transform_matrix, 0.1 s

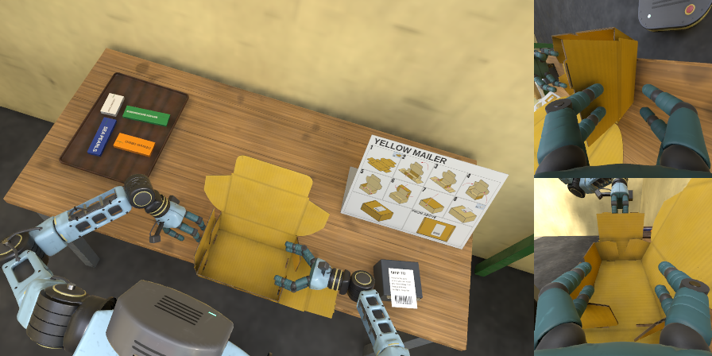R 412 -151 908, 1 98 -18, 100 -1 0, 88, tips 19 -49 131, 19 55 132, -19 55 131, -19 -51 131. L 407 130 929, 1 -57 -82, -1 82 -57, 50, tips 18 33 132, 19 -33 131, -19 -33 131, -19 33 131. Base. Camera 20 -93 2085, 48 6 -88, 30 -95 10
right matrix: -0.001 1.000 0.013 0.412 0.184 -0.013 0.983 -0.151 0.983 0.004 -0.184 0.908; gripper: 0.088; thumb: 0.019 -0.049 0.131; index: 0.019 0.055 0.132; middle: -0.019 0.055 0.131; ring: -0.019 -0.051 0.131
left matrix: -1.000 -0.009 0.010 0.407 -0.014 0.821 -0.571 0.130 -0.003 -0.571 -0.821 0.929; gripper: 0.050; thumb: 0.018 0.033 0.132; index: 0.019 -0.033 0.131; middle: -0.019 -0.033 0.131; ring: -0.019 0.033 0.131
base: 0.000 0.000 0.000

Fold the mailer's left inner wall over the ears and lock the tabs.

right matrix: 0.010 1.000 0.009 0.409 0.175 -0.011 0.985 -0.151 0.985 -0.008 -0.175 0.904; gripper: 0.067; thumb: 0.019 -0.037 0.131; index: 0.019 0.044 0.132; middle: -0.019 0.043 0.131; ring: -0.019 -0.040 0.131
left matrix: -1.000 -0.009 0.012 0.407 -0.014 0.821 -0.571 0.130 -0.005 -0.571 -0.821 0.929; gripper: 0.051; index: 0.019 -0.035 0.131
